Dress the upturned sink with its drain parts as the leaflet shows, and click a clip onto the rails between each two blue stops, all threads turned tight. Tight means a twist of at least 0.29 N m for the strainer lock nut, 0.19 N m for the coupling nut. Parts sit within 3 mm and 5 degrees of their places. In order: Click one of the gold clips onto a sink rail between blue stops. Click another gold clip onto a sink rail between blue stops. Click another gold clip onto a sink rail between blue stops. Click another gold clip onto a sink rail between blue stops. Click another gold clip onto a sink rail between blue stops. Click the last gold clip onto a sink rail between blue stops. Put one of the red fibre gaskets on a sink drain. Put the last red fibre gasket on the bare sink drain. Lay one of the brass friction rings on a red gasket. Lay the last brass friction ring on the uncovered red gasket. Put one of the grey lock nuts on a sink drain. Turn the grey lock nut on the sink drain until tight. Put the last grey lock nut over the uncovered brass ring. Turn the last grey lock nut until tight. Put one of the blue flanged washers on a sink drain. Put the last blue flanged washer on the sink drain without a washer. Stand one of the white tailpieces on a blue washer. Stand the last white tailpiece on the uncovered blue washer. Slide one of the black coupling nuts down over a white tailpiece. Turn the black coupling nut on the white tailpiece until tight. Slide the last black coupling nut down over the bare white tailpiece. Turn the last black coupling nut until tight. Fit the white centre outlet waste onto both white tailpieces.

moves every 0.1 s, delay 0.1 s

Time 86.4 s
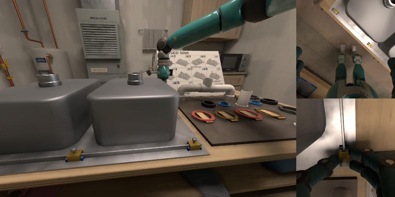C520 R516541375500600500490500599011t500483645i512512646m488512647e573461333 L419461275501600500570499571126t500575645i512426647m488426647e403432208 E454520

hold
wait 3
R501499501
hold
hold
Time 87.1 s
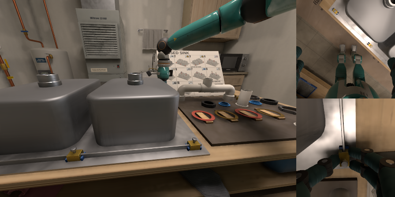C520 R516542375500600500490500599011t500483645i512512646m488512647e573461333 L419461275501600500570499571126t500575645i512426647m488426647e403432208 E454520

hold
R500503499t500515494i500488495m500488495
R500506499t500524488i500481491m500481491
R500508500t500526486i500479490m500479490
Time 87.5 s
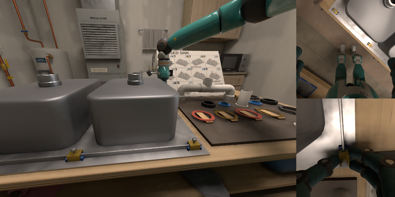C520 R516542375500600500490500599011t500484645i512512646m488512647e573461333 L419461275501600500570499571126t500575645i512426647m488426647e403432208 E454520

R500509500t500525487i500480491m500480491
R500512500t500526487i500479491m500480491
R500514500t500527485i500477489m500478489
R501514500t500528485
